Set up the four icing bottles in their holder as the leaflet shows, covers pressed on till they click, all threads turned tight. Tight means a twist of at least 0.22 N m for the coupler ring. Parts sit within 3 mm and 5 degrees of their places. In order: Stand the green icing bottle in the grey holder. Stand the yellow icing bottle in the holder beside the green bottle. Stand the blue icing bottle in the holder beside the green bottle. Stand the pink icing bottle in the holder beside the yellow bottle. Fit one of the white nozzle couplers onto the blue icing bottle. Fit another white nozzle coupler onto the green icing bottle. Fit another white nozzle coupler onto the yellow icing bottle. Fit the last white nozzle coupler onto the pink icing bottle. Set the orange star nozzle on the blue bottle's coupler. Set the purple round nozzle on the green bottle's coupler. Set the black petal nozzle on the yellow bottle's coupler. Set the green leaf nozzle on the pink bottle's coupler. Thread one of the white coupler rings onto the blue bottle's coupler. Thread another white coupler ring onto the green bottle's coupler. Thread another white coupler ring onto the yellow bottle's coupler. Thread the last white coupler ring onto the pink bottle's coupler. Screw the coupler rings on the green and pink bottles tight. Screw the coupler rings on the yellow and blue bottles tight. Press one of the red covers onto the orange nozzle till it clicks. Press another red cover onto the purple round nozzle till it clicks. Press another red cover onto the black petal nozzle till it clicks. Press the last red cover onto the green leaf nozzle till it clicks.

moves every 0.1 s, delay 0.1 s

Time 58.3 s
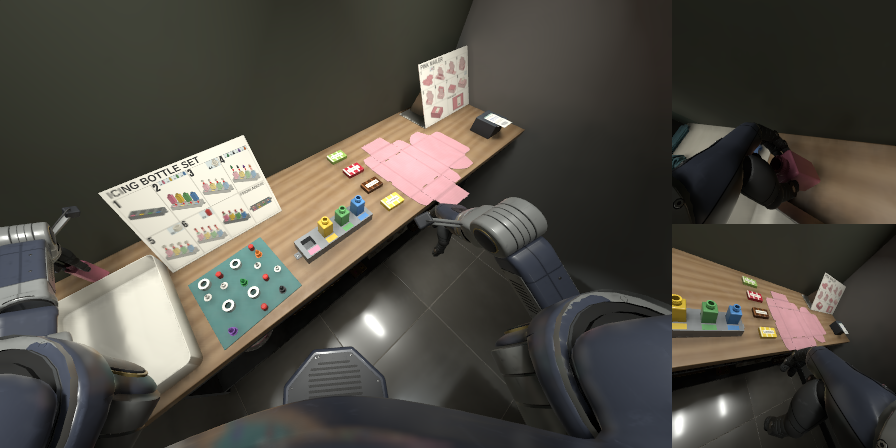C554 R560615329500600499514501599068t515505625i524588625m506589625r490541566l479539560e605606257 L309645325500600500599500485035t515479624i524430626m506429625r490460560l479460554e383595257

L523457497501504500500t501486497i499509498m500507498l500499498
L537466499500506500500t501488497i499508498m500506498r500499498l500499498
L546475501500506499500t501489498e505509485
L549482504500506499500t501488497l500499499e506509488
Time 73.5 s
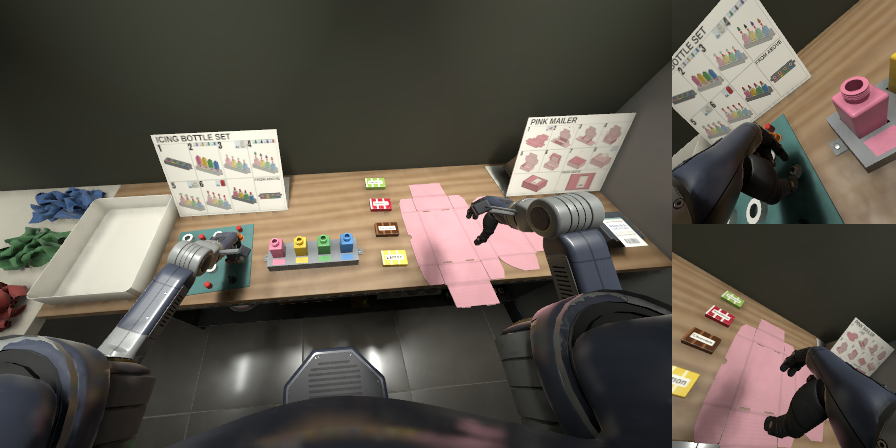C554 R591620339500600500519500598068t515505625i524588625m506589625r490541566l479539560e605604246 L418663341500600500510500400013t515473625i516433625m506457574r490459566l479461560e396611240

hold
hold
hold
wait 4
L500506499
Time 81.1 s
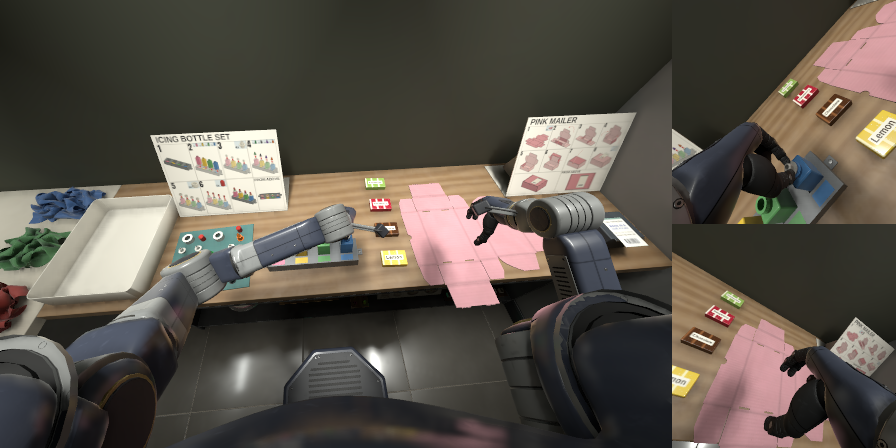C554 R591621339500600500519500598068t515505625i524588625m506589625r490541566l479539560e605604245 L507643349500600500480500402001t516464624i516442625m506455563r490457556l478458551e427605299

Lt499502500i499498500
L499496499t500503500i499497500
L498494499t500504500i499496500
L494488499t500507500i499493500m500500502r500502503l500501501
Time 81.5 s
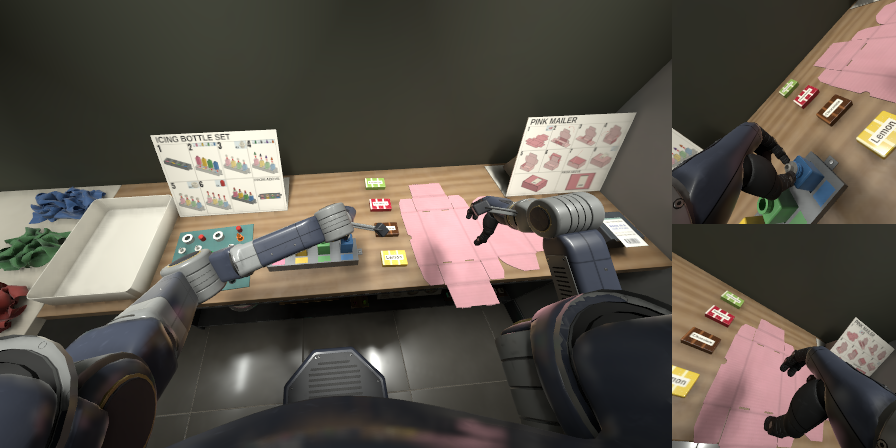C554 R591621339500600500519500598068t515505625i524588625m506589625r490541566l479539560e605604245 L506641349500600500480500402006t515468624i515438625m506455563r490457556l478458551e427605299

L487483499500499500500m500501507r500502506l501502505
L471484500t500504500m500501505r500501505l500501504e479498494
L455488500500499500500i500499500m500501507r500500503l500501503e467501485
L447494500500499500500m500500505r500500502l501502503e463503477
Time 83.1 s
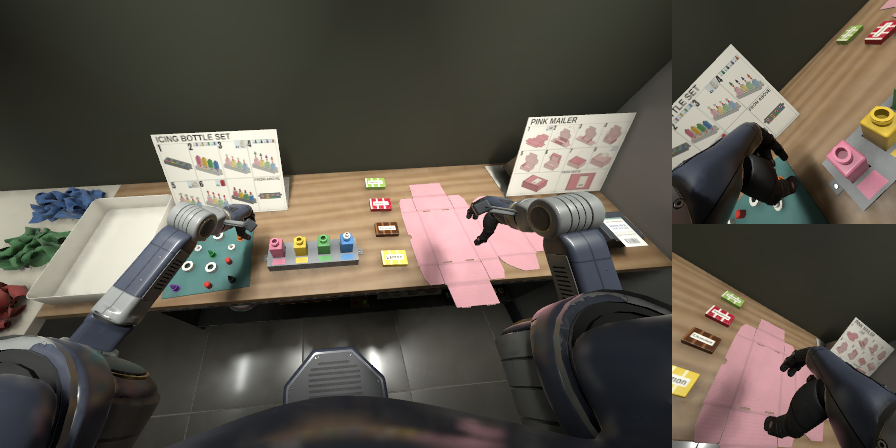C554 R591620339500600500519500598068t515505625i524588625m506589625r490541566l479539560e605604245 L426645353501600500488500401014t515473624i515432626m507457574r490459566l479461559e390605256

L454522500500498501500e496497486
L460526500
L468529500500499500500
L480527500500499500500
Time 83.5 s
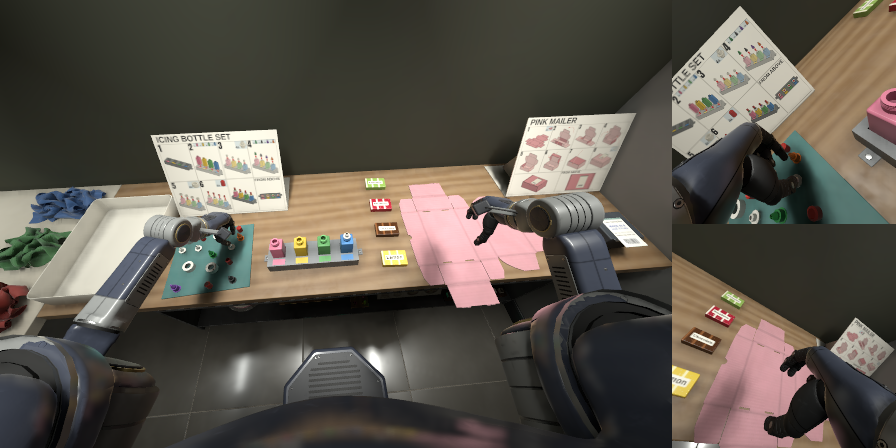C554 R591620339500600500519500598068t515505625i524588625m506589625r490541566l479539560e605604245 L409657353500600500490500401014t515473624i515432626m507457574r490459566l479461559e389605251

L490521499
L497513499500499500500
L500506499
hold
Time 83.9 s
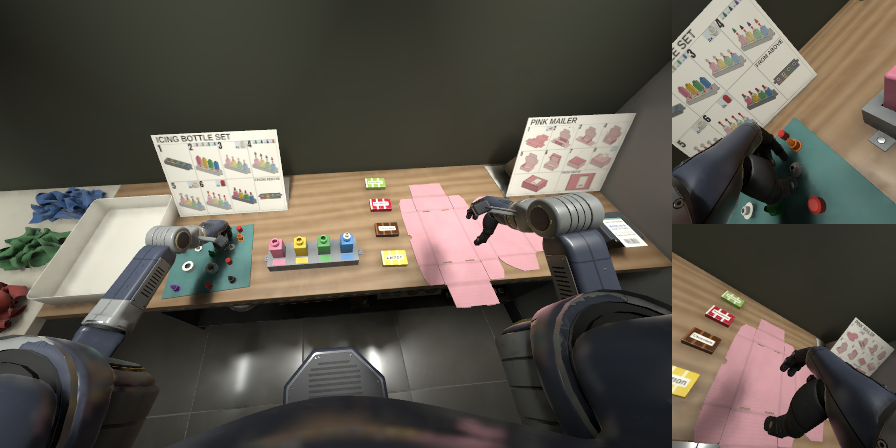C554 R591621339500600500519500598068t515505625i524588625m506589625r490541566l479539560e605604245 L406664353500600500491500400014t515473624i515432626m507457574r490459566l479461559e391606251

L500500499
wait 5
L501499499
hold
hold
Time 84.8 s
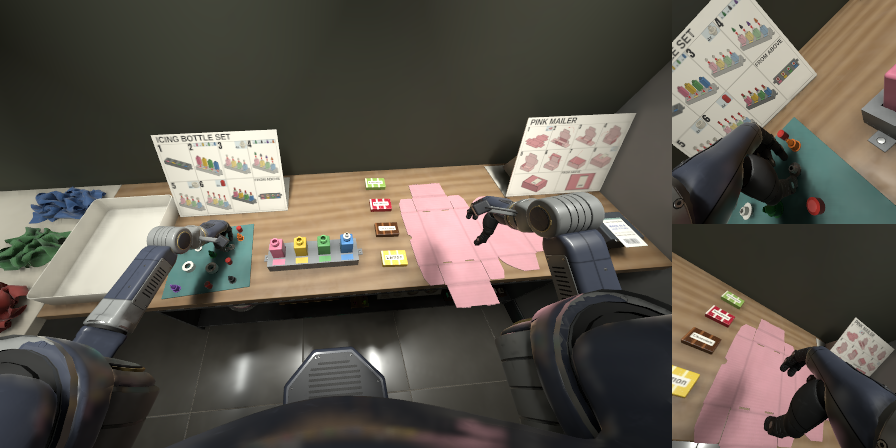C554 R591621339500600500519500598068t515505625i524588625m506589625r490541566l479539560e605604245 L406664353500600500491500400014t515473624i515432626m507457574r490459566l479461559e391607251

hold
L501505500
L501510500
L501508499
L500502499501500500500
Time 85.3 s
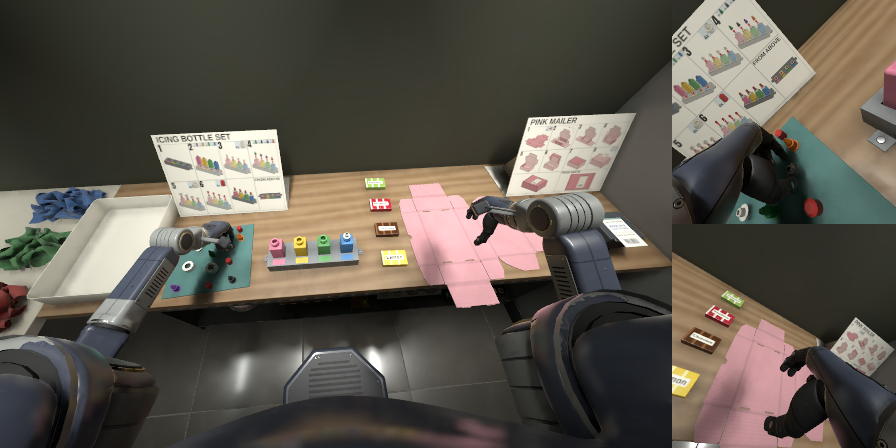C554 R591621339500600500519500598068t515505625i524588625m506589625r490541566l479539560e605604245 L406667353500600499491499400014t515473624i515432626m507457574r490459566l479461559e392607251

hold
hold
hold
L500500499t500495500i500506500
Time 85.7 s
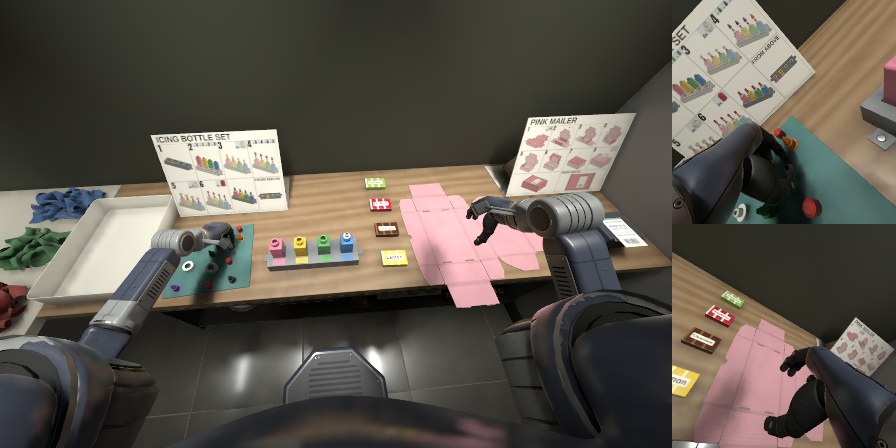C554 R591620339500600500519500598068t515505625i524588625m506589625r490541566l479539560e605604245 L406667353500600500491500400014t515473624i515432626m507457574r490459566l479461559e392608251

hold
L499500499t500495500i501506500
Lt500496500i501506500
Lt500496500i501506500
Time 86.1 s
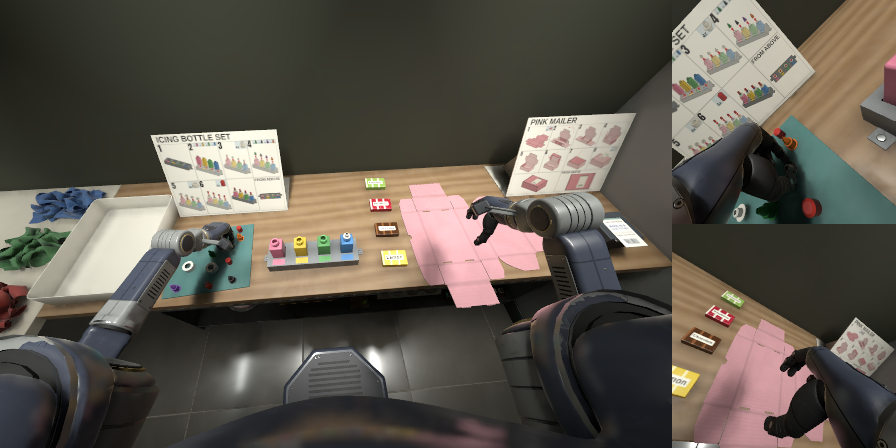C554 R591621339500600500519500598068t515505625i524588625m506589625r490541566l479539560e605604245 L406667353500600500491500400005t515468624i516440626m507457574r490459566l479461559e392608251

Lt500496500i501506500
Lt500499500i500502500
Lt500496498i500505498
Lt501491497i501510496m500500497r500500497l500500498
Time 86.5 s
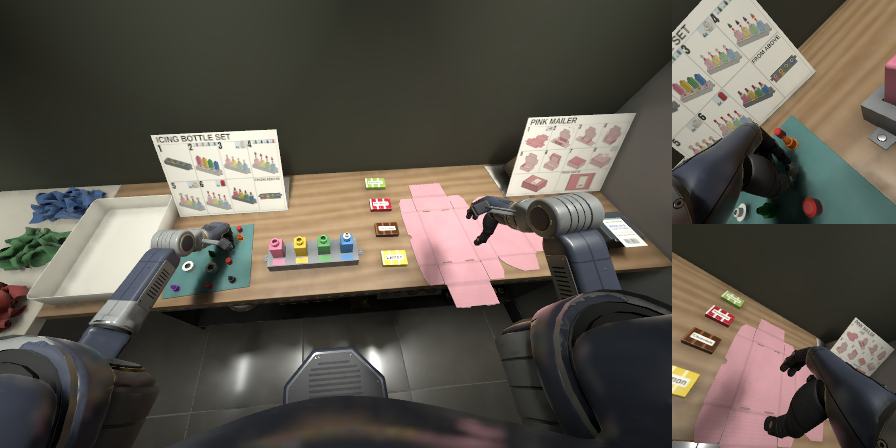C554 R591621339500600500519500598068t515505625i524588625m506589625r490541566l479539560e605604245 L406667353500600500491500400002t515467625i516443626m507457574r490459566l479461559e392608251

Lt501488496i502512495l501500497
Lm500500497r500500497
Lm500500497r500500497l501499498
L501498499i502510497m500500497r500500497l501500498
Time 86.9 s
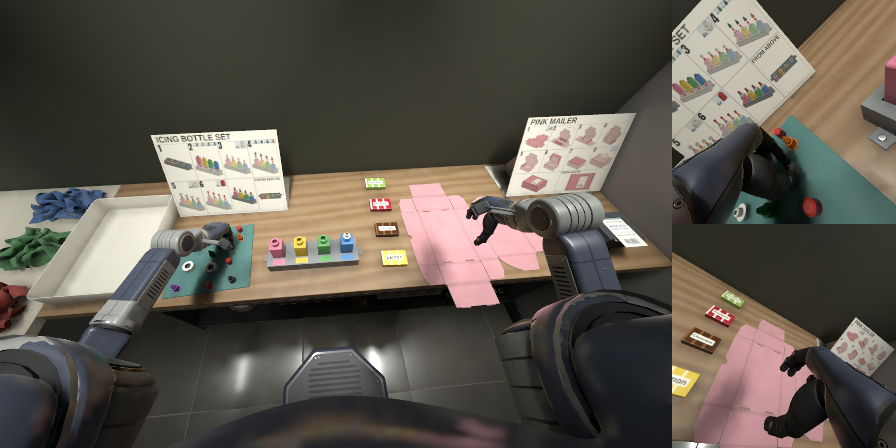C554 R591621339500600500519500598068t515505625i524588625m506589625r490541566l479539560e605604245 L406667353500600500491500400001t515466624i516444625m507456570r490460562l479460556e392608251

L502489498m500500497r500500497l500500498
L504478498500501500500e492493501
L514468499t502489497i501511496m500500497r500499497l500500498e491491503
L525463498500502500500
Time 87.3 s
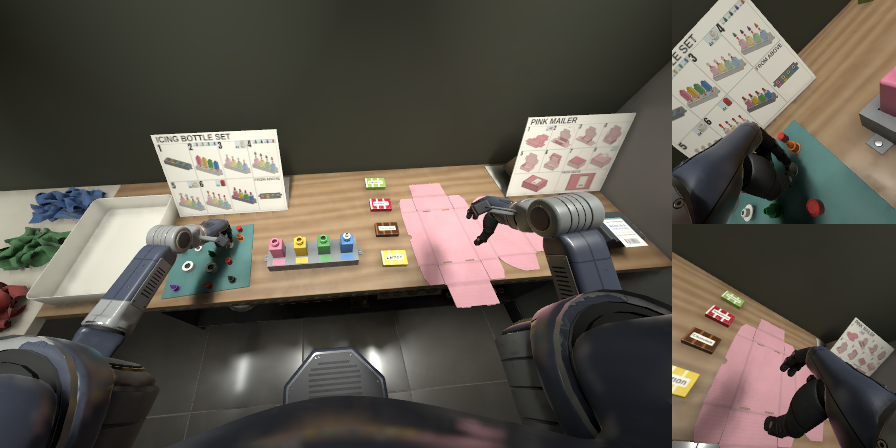C554 R591620339500600500519500598068t515505625i524588625m506589625r490541566l479539560e606604245 L409658353500600500490500400000t514465624i516444626m507456567r490459559l479460554e390605251

L534465497500502500500m500500497l500499498
L539470497500502500500r499499498
L543474497500502500500
L545478497499502500500m500499498r499499499l500499499e502498521
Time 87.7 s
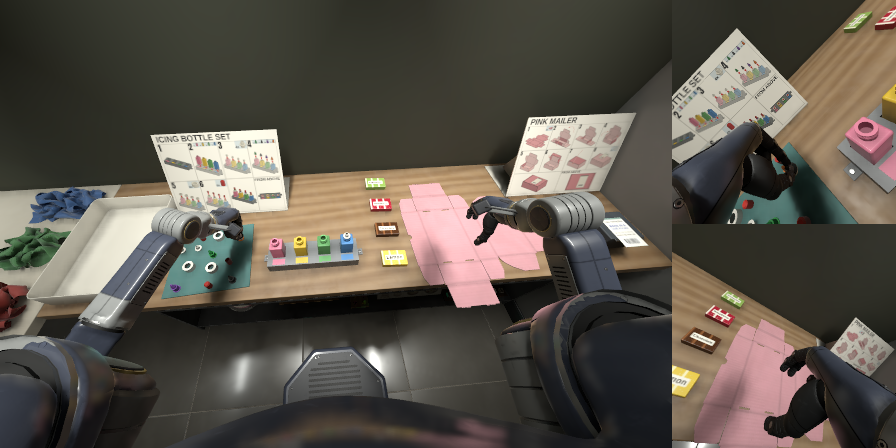C554 R591620339500600500519500598068t515505625i524588625m506589625r490541566l479539560e605604246 L423646352500600501487501401000t514465624i516444626m507456564r490458557l479460552e389605253

L546482496499502500500e504498524
L547484496500502500500e507501525
L548486496500503500500e510502528
L548488496e513501530
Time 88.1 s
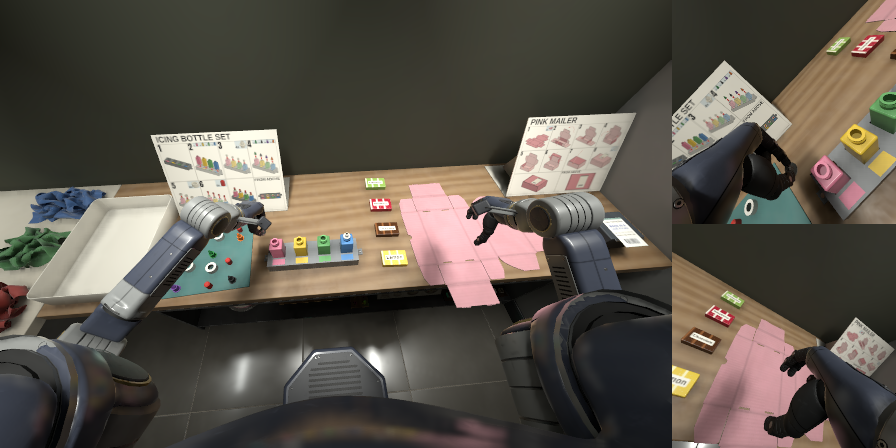C554 R591620339500600500519500598068t515505625i524588625m506589625r490541566l479539560e605604245 L447637351500600500483500401001t514465624i516444626m507455563r490458556l478459551e393605267

L549490496500502500500e516500531
L549492496500502500500e519500532
L549494496500502500500e521500532
L548497497501502500500t503488496r500499499e524500531
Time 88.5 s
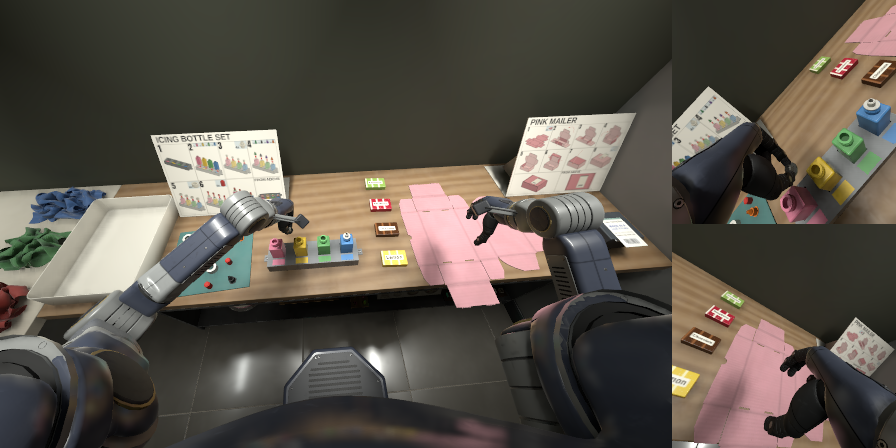C554 R591621339500600500519500598068t515505625i524588625m506589625r490541566l479539560e605604245 L469634349499600500481500402001t514465624i516444626m507455562r490458556l478459551e401605281

L546501497501502499500e525500528
L541505496500502499500
L529509497500502500500
L517512498500502500500
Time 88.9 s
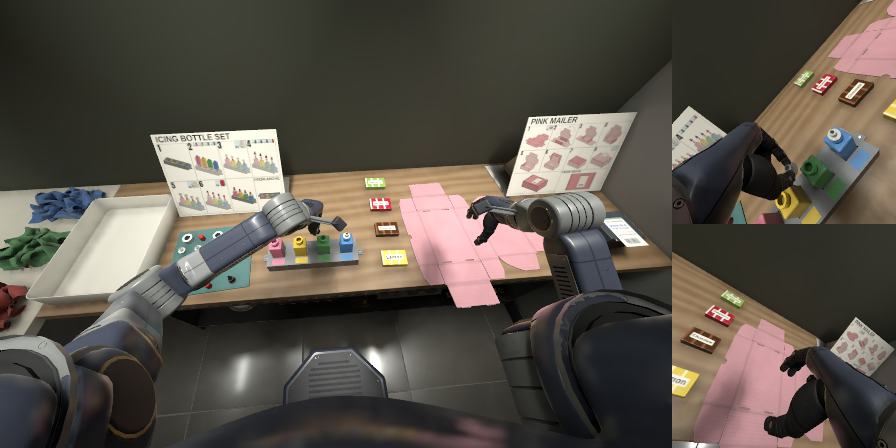C554 R591620339500600500519500598068t515505625i524588625m506589625r490541566l479539560e605604245 L486636348499600500478500402001t515465624i516444626m507455562r490457556l478459551e411605290

L507510498
L501505498
L498502499
hold
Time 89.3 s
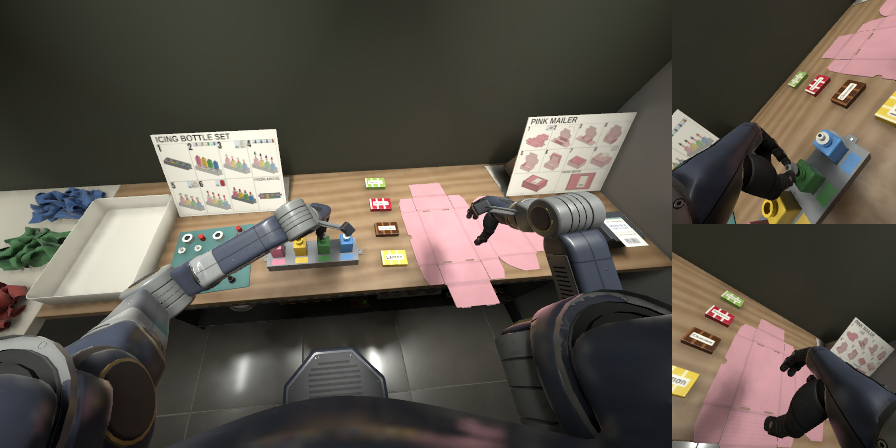C554 R591620339500600500519500598068t515505625i524588625m506589625r490541566l479539560e605604245 L488639348500600500477500403001t515465624i516444626m507455562r490457556l478459551e413606290

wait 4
L499500498
hold
hold
L499499499
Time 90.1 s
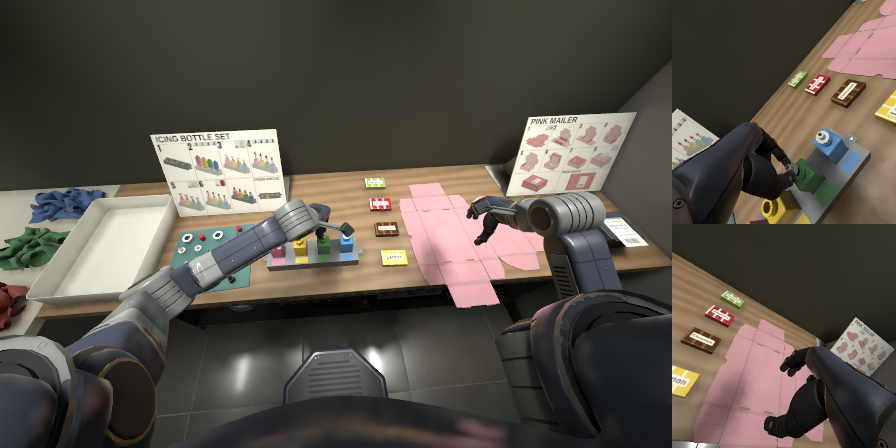C554 R591620339500600500519500598068t515505625i524588625m506589625r490541566l479539560e605604245 L488639348500600500477500403001t515465624i516444626m507455562r490457556l478459551e412606290

Lt503489497
hold
L499500499
L499502499
L499504499
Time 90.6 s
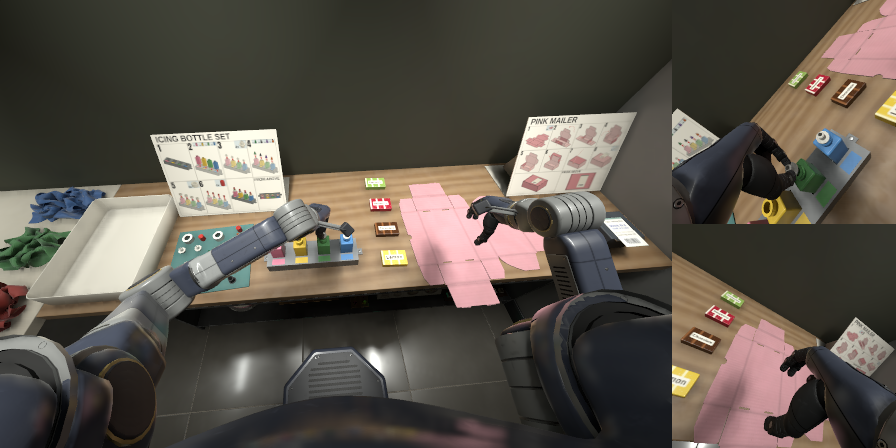C554 R591620339500600500519500598068t515505625i524588625m506589625r490541566l479539560e605604245 L488639348500600500477500403001t516466624i516444626m507455562r490457556l478459551e412607289

L499504499
L499505499
L499505499
L499505499
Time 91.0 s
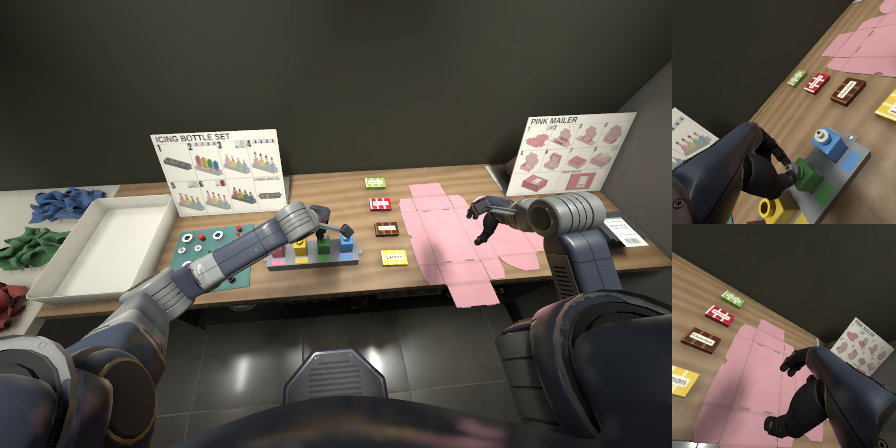C554 R591620339500600500519500598068t515505625i524588625m506589625r490541566l479539560e605604245 L488642348500600500477500403001t516466624i516444626m507455562r490457556l478459551e412608288

hold
hold
Lt501491497i502508497
L499499498t500496499i500503499
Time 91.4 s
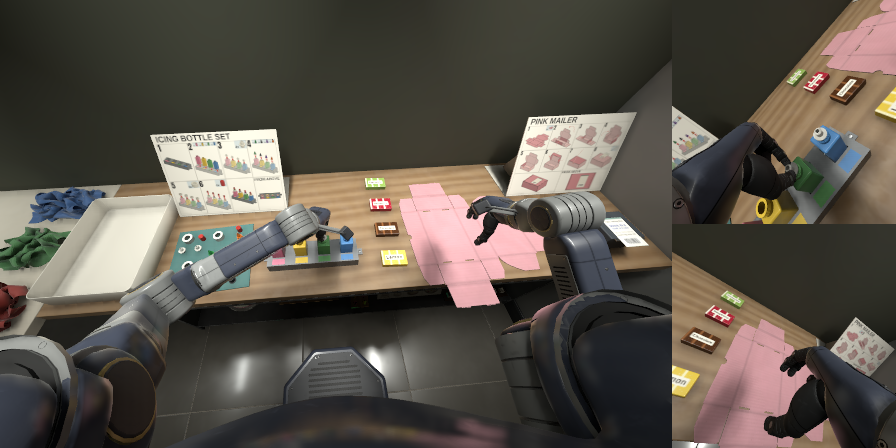C554 R591620339500600500519500598068t515505625i524588625m506589625r490541566l479539560e605604245 L488643348500600500477500403001t516466624i516444625m507455562r490457556l478459551e412608288

L499498498t500501500i500499500
L500498499t500502500i499498500
L500497499t501503500i500497500
L498495499t500504500i499496500
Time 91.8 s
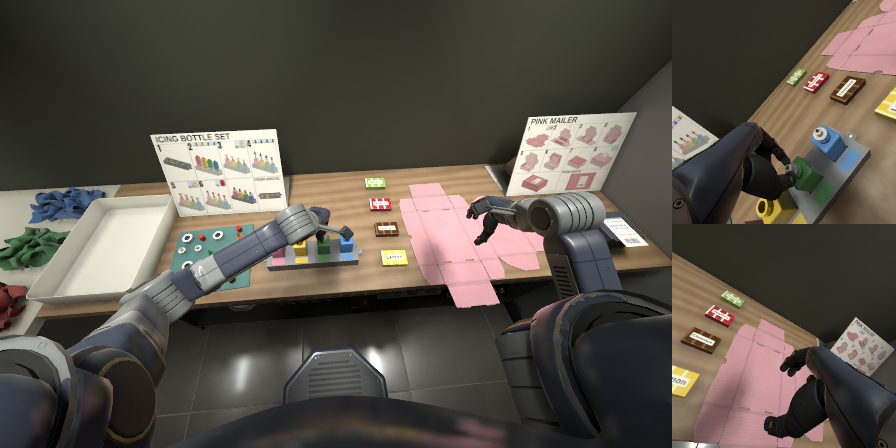C554 R591620339500600500519500598068t515505625i524588625m506589625r490541566l479539560e605604245 L488642348500600500477500403004t516468624i516442626m507455562r490457556l478459551e413608288

L492491499t500507500i499491500m500500502r500501502l500501503
L484488500t499505500m500501507r500502506e488494497
L469491500500501500500i500495500m500501505r500501505l501502504e478494487
L455496500500502500500m500503505r500501503l501501504e471497475
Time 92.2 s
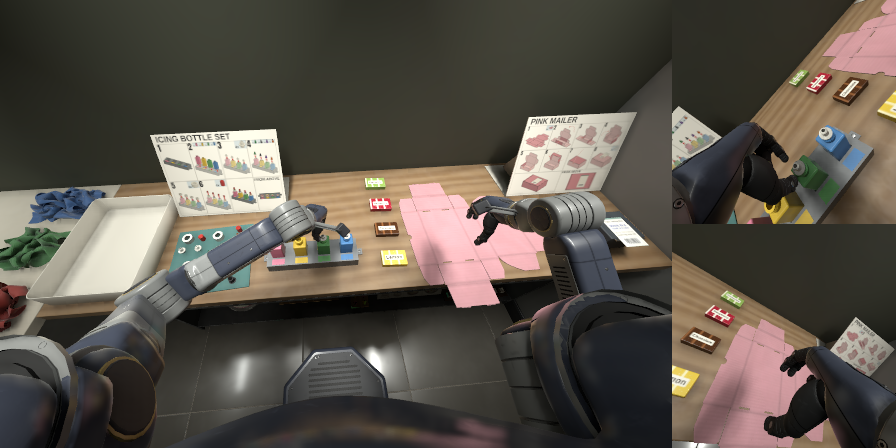C554 R591620339500600500519500598068t515505625i524588625m506589625r490541566l479539560e605604245 L485639348500600500477500403014t516473624i515434626m507456565r490458558l478459553e410607288

L449500500500502500500m500502504r500502504l500500503e471498469
L449502500500502500500l500500503e473497469
L451503500500502500500e476495469
L451503501500502500500m499499502r500500502e479493470
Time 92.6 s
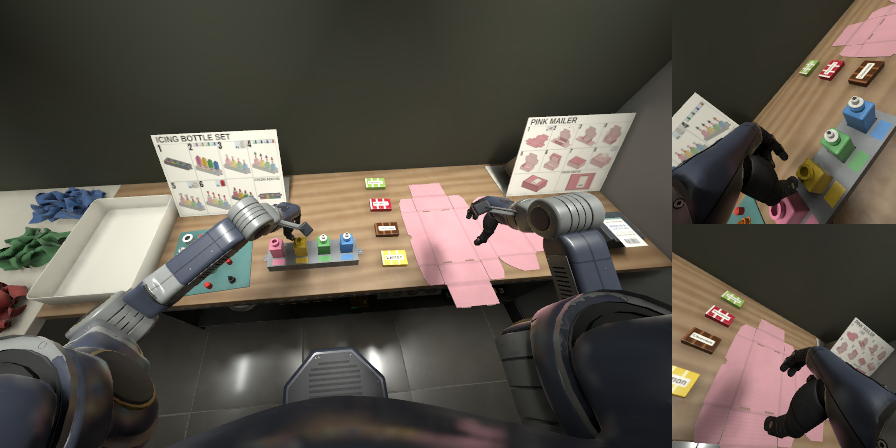C554 R591620339500600500519500598068t515505625i524588625m506589625r490541566l479539560e605604245 L464638349500600500474500403014t515474624i515432626m507458571r490461564l478460557e398605275

L450504501500502500500r500499501l501500501e481492472
L450506501500502500500r500499501e483491474
L451506501500502500500m500499501r500499501e485490477
L450506501500502500500m500499501
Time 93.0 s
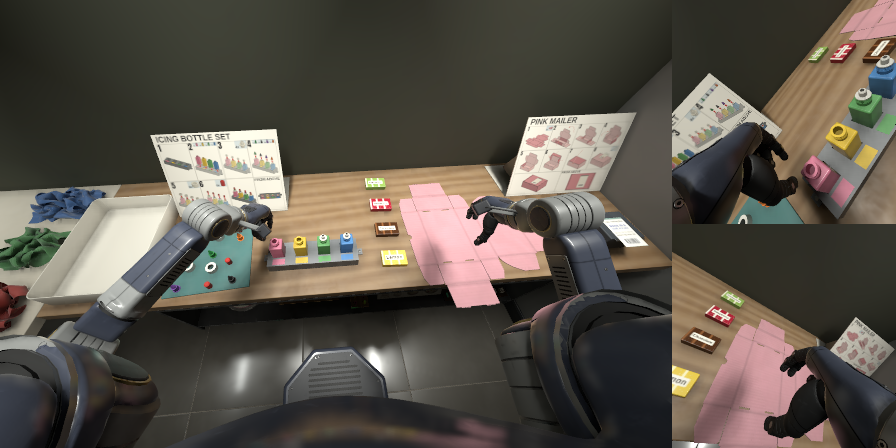C554 R591620339500600500519500598068t515505625i524588625m506589625r490541566l479539560e605604245 L442641350500600500471500404014t515474624i515432626m506458573r490460565l479461559e389602262

L450507500m500499501
L451508500500502500500m500499501
L452509501
L452509501500502500500e493492492
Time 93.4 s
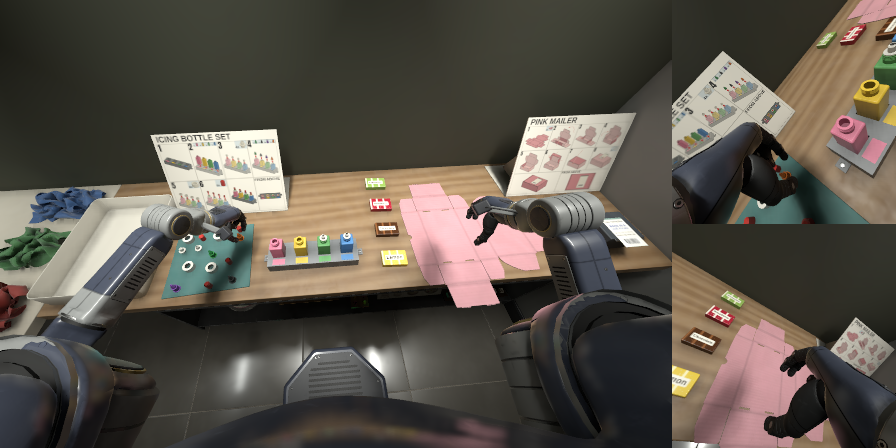C554 R591620339500600500519500598068t515505625i524588625m506589625r490541566l479539560e605604245 L418645351500600500468500405015t515474624i515432626m506457574r490460566l479461559e384598252

L452511500500502500500e494492495
L452512501500502501500
L453514501500502501500
L454516500500502500500
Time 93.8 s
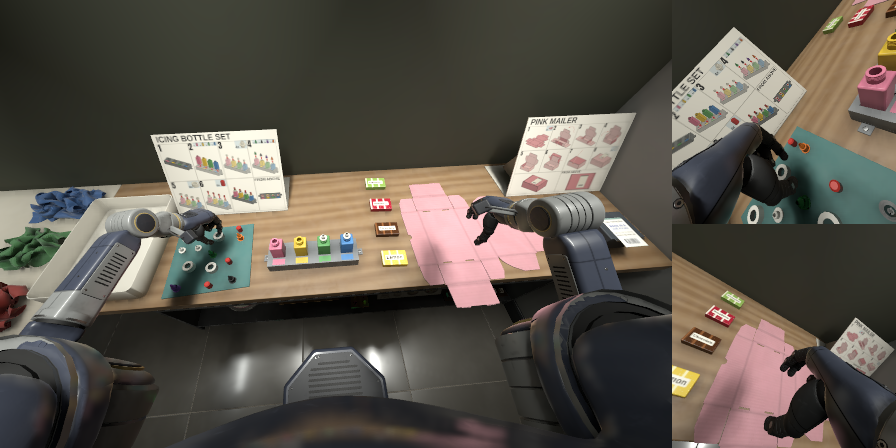C554 R591620339500600500519500598068t515505625i524588625m506589625r490541566l479539560e606604245 L399649351500600500465500406015t515474624i515432626m506456574r490460566l479461559e382596251

L458520500500502500500
L465522500
L477520500501502501500e503502510
L488517499e502502507
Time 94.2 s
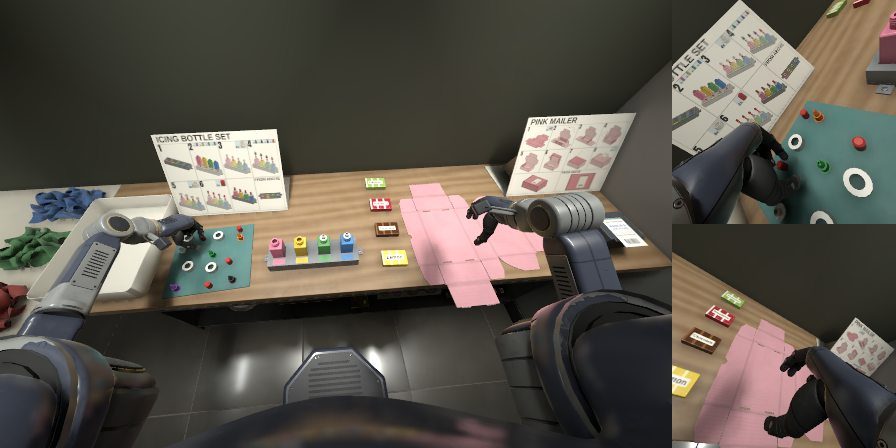C554 R591620339500600500519500598068t515505625i524588625m506589625r490541566l479539560e606604245 L379659352500600500463500407015t515474624i515432626m506456574r490460566l479461559e384597255

L495512498
L500506499500500500500
L501502500
L500500499
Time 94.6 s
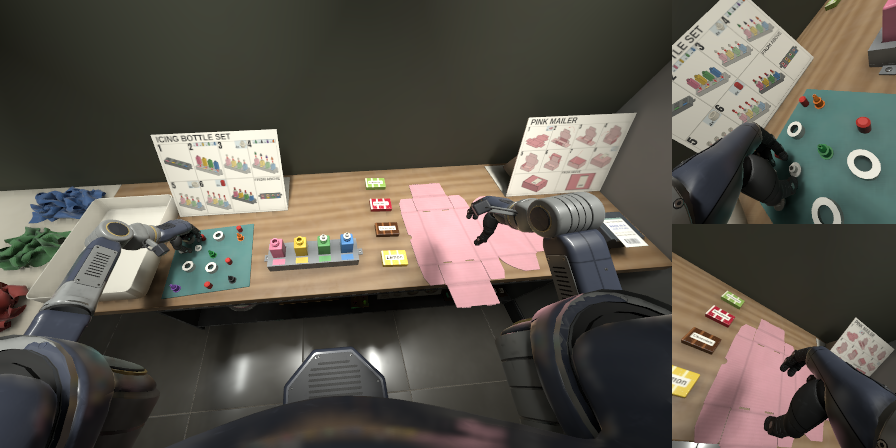C554 R591620339500600500519500598068t515505625i524588625m506589625r490541566l479539560e606604245 L377664352500600500462500408015t515474624i515432626m506456574r490460566l479461559e384598256

hold
L500499499
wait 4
L501499499
hold
L501499499
hold
hold
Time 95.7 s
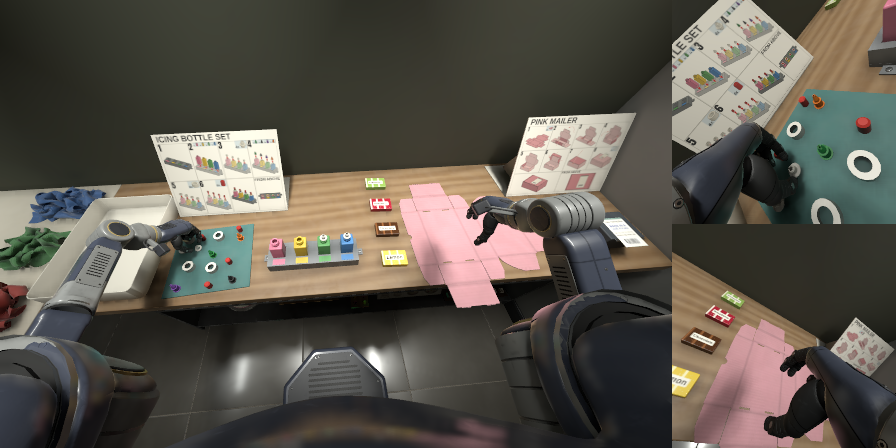C554 R591620339500600500519500598068t515505625i524588625m506589625r490541566l479539560e606604245 L378664352500600500462500408015t515474624i515432626m506456574r490460566l479461559e384598256

L500505499
L500510499
L501507500
L501502499
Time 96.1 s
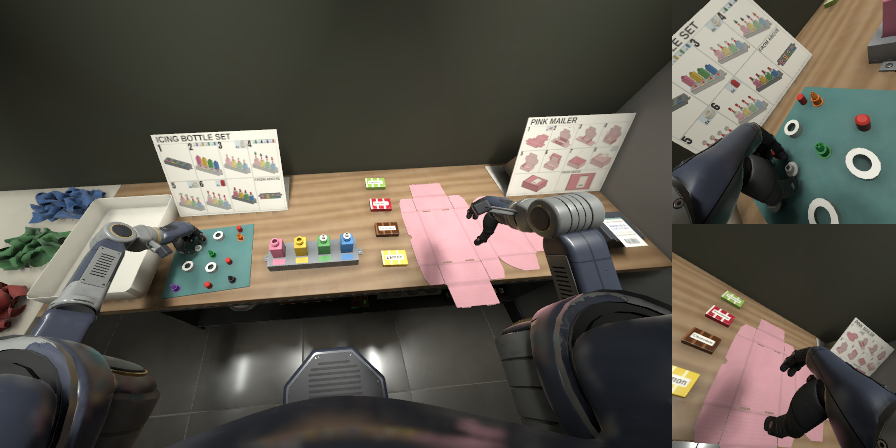C554 R591620339500600500519500598068t515505625i524588625m506589625r490541566l479539560e606604245 L377666352500600500462500408015t515474624i515432626m506456574r490460566l479461559e385599257

hold
hold
hold
L500500499t500495500i500506500
hold
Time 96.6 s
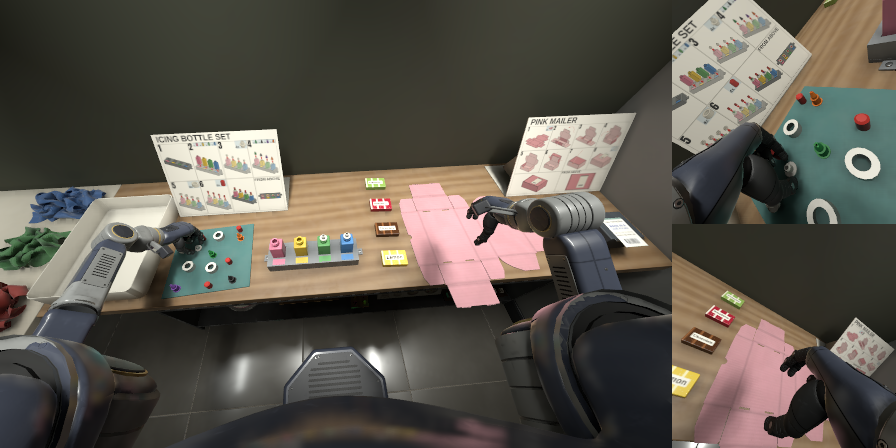C554 R591620339500600500519500598068t515505625i524588625m506589625r490541566l479539560e606604245 L378667352500600500462500408013t515473624i515433626m506456574r490460566l479461559e385599257

L500500499t500495500i500506500
Lt500496500i501507500
Lt500496500i501506500
Lt500496500i501507500
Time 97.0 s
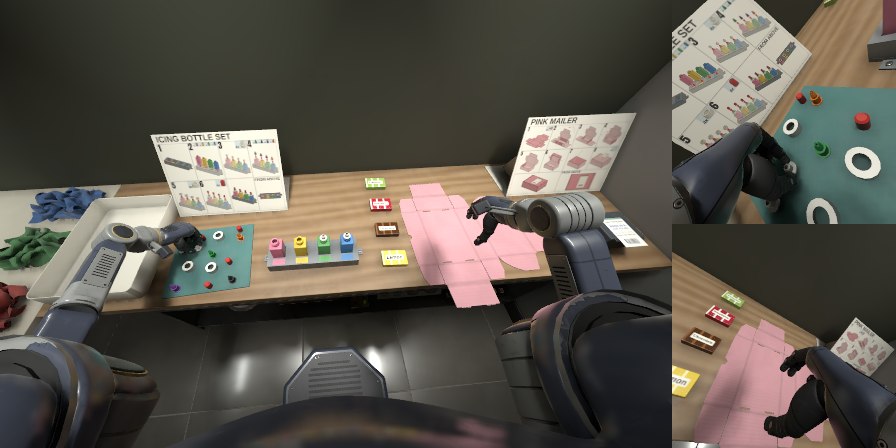C554 R591620339500600500519500598068t515505625i524588625m506589625r490541566l479539560e606604245 L377667352500600500462500408004t515467624i516442626m506456574r490460566l479461559e386599257

Lt500498500i501507499
Lt500497499i501505498
Lt500492497i501508496m500500498r500500498l500500499
Lt501487495i501511495m500500497r500500497l500500497
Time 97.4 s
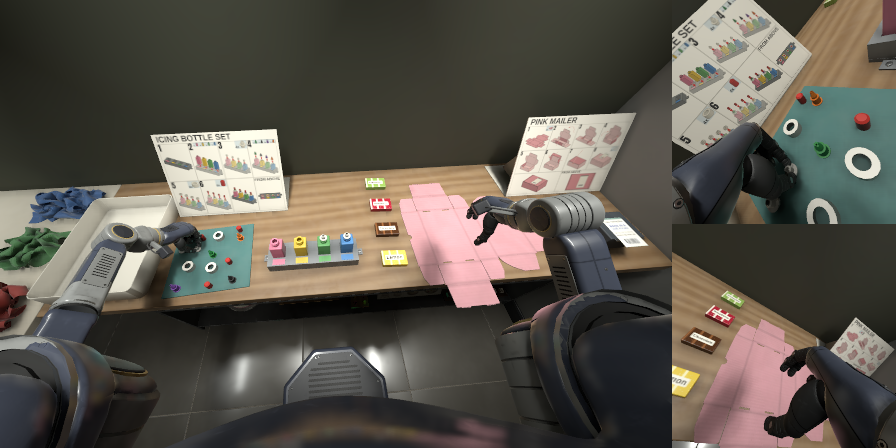C554 R591620339500600500519500598068t515505625i524588625m506589625r490541566l479539560e606604245 L377667352500600500462500408002t515467624i517444626m506456574r490460566l479461559e386599257

Lt501488496m500500497
Lm500500497r500500497l501500497
L501497499m500500497r500500497
L502488499m500500497l501499498
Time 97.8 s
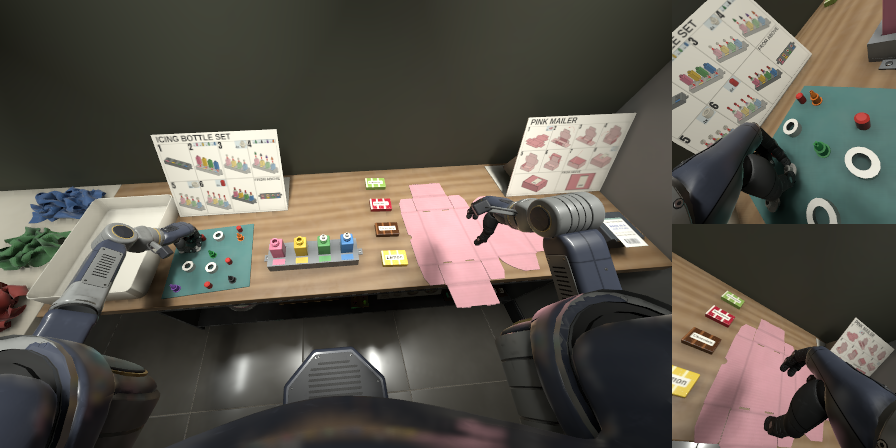C554 R591620339500600500519500598068t515505625i524588625m506589625r490541566l479539560e606604245 L378667352500600500462500408001t515466624i516444625m506456570r490460562l479460555e385599257

L506477499t502491498i502509497m500500497r500500497l500500498
L518468498t501494499i501506499m500500497l500500498e491489491
L530463498t501495499i501504499m500500497r500499498l500499498
L540467497500501500500i500506498l500499499
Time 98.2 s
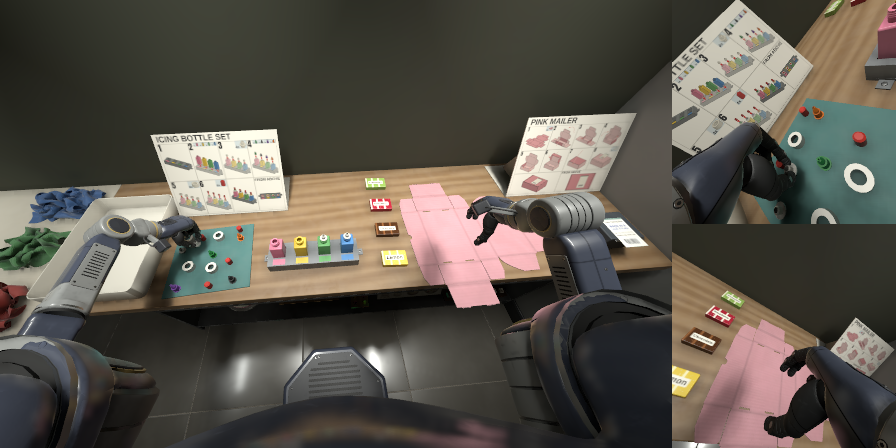C554 R591620339500600500519500598068t515505625i524588625m506589625r490541566l479539560e606604245 L385654352500600500462500408002t515466624i516444626m506456566r490460559l479460553e382596252

L546473496t501493498i501507497r500498499
L549478497t501492498i501508497e497496499
L550481497t501491497i501509497m500500499r499499499l500499499e497496503
L552484496t502490497i502510497m500499498r499499498e500499507
